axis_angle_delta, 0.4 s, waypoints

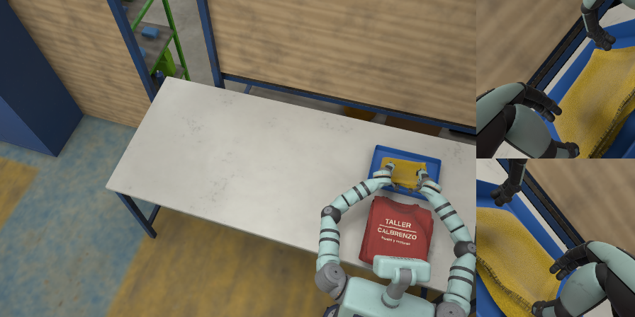R 759 -43 925, 20 4 -98, 96 18 21, 41, tips 13 12 104, 18 66 105, 3 67 105. L 751 99 928, 21 -3 -98, -97 16 -21, 41, tips 13 -13 104, 18 -66 106, 3 -66 105. Base. Camera -407 260 2877, 44 26 -86, 36 -93 -9

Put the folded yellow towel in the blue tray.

right position: 0.0 0.0 2.9; gripper: 5.5; thumb: 0.0 -0.6 0.0; index: 0.0 0.6 0.0; middle: 0.0 0.6 0.0
left position: 0.0 0.1 2.9; gripper: 5.5; thumb: 0.0 0.6 0.0; index: 0.0 -0.6 0.0; middle: 0.0 -0.6 0.0
base: 0.0 0.0 0.0
